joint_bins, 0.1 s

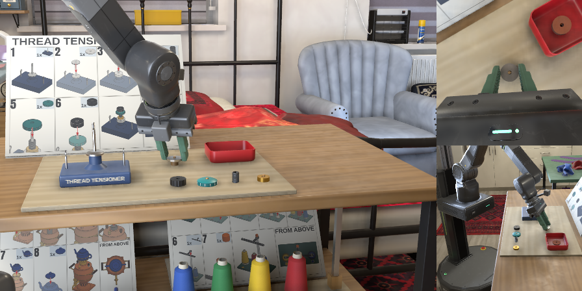R joints 3 48 83 22 21 146, 677 -67 34, 49 10 -86, 20 -98 0, 33. Torso joints 416. Camera -282 -607 328, 88 40 -24, 42 -91 0

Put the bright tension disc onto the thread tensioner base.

128 128 128 127 128 129 0 128
